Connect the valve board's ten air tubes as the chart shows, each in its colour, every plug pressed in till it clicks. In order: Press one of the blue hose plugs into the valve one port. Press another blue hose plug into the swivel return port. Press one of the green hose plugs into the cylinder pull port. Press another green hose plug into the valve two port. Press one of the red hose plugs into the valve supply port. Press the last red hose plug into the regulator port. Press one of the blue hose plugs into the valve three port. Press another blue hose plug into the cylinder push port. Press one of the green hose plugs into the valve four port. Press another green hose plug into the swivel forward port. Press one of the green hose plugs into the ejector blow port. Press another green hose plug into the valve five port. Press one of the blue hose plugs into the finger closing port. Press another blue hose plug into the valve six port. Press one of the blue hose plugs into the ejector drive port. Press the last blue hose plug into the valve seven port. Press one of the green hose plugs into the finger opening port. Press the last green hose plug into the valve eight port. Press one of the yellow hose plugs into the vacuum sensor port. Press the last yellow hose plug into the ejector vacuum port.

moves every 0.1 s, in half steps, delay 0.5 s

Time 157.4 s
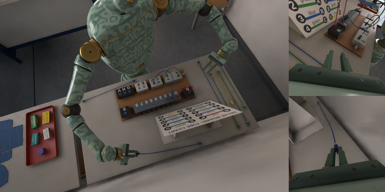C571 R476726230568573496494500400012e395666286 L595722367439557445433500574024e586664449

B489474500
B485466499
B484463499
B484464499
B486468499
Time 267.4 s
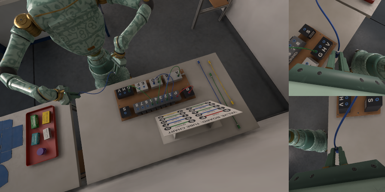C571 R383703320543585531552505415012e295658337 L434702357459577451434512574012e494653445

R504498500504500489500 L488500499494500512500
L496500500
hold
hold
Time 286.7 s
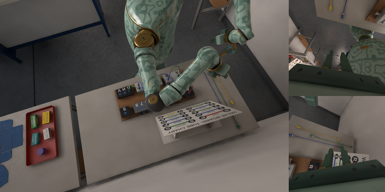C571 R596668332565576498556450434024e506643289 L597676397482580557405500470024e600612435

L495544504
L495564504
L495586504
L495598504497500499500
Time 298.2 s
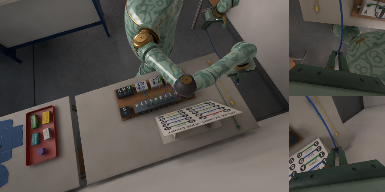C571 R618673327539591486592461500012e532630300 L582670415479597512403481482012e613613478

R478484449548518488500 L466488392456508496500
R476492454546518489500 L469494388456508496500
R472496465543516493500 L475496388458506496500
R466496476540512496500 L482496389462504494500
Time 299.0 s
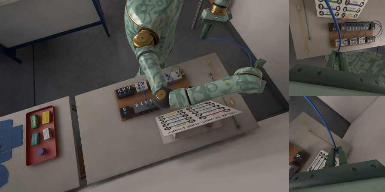C571 R610654307557578527577461450012e510639290 L570655376480590460402481505012e613616461

R467494472538506502500 L486496400466502490500
R475494470536506501500 L484496415469502490500
R482496475527504501500 L486498438477502493500
R490496485516502501500 L490498460485500496500
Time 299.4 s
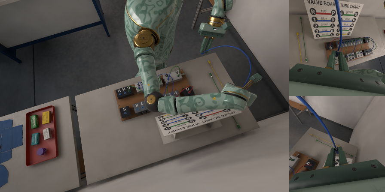C571 R602653304561567543572476435012e500644288 L568654352483578440402488512012e610620447

R495498494 L496500482490500498500
hold
hold
hold
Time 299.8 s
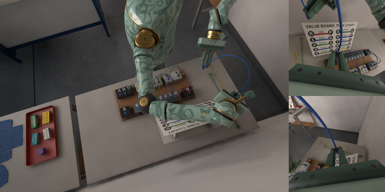C571 R595652298563554556569496428012e496646287 L565653332486565425401497516012e607625437

L498500501
hold
hold
B499500500
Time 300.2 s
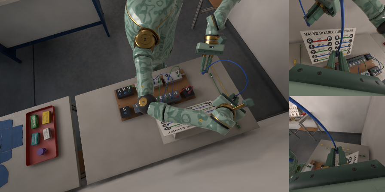C571 R595652297562552559569500427012e495647287 L565653329487560421401499516012e606626436

B496498501
B491496502
B486495503
B481493504
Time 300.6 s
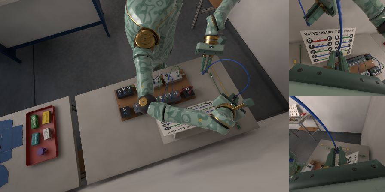C571 R595652297562552558569499427012e495647287 L564653329487560421401499516012e606626436

B476491505
B472490506
B468488506
B464486507
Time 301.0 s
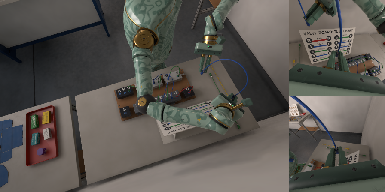C571 R592652297562552559569500428012e492647288 L561653329487560421401499516012e602626436

B459484508
B456483509
B453482510
B451481510
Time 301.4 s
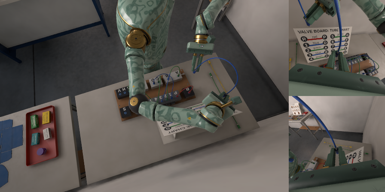C571 R582652300561552560570500429012e482647288 L551653331488560421401499514012e590626439

B449481510
B446480511
B444479512
B444478512
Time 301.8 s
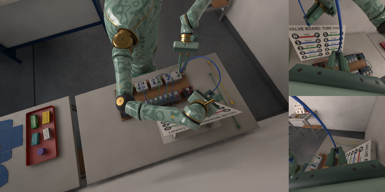C571 R565652303560552561572500431012e466647289 L534653333490560421401499512012e570626442

B443478511
B443478511
B443478512
B444478512
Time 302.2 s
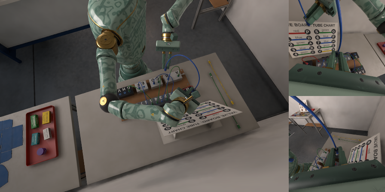C571 R545652306558552563574499433012e447647289 L512653336493560421400499508012e546626446

B444479511
B446480511
B449481510
B451481510
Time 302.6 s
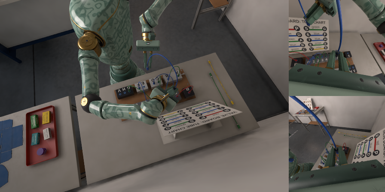C571 R523652309555552565576499435012e426647289 L490653337496560420400499505012e519626448

B453482510
B457483509
B460485508
B463486507
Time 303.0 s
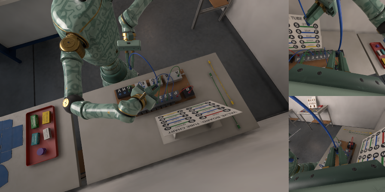C571 R502652311553552567578499438012e406647288 L468653339498560420400499502012e494626450

B468488506
B472489506
B477491505
B481493504
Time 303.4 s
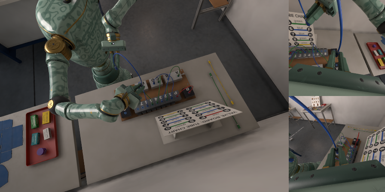C571 R485652312551552568580499440012e390647286 L450653339501560420400499499012e473626451

B486495503
B491497502
B496498501
hold
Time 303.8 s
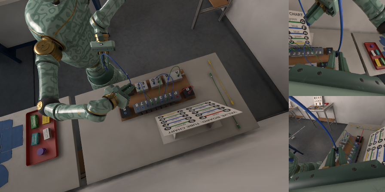C571 R474652313550552569581499442012e379647285 L439653339502560420400500497012e459626451

hold
hold
hold
hold
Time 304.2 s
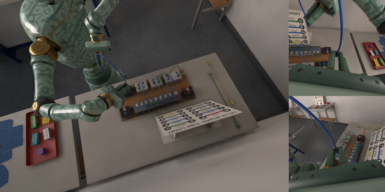C571 R470652313550552569581499442012e375647285 L435653339502560420400500497012e455626452

R503512501 L501512502
R504528500 L503526501
R507552501 L507550501
R510574502 L509572500
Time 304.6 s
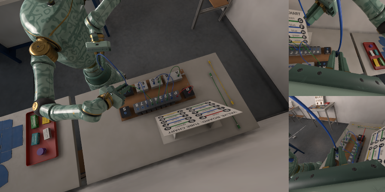C571 R470652313550552570581499442012e375647285 L435653339502560420400499497012e455626451

R510594502 L509594500
R510604502 L507604501
R509608500 L505606502
R507610501 L505608502
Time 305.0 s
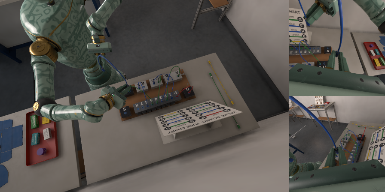C571 R472658313550552569582499442012e375649285 L436658339502560420400499496012e456629452

R507608501 L507606501e497568499
R507610501 L505608502e493568499
R505610502 L503608501e488572499
R501606502 L501604502499498498500e484574499
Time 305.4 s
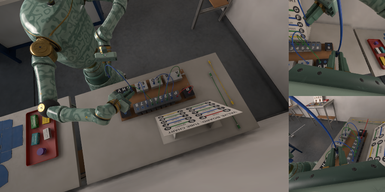C571 R474679313550552570582500442012e375656285 L438680338502560420400499497012e457643452

R498592501 L499590503
R498574501 L499574503
R498548501 L498546501
R500526500 L498526501
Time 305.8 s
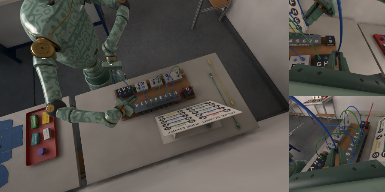C571 R476703314550551570582500442012e378665288 L439703338502560420400499497012e456658451

R500510500 L501512502
R498504501
hold
hold
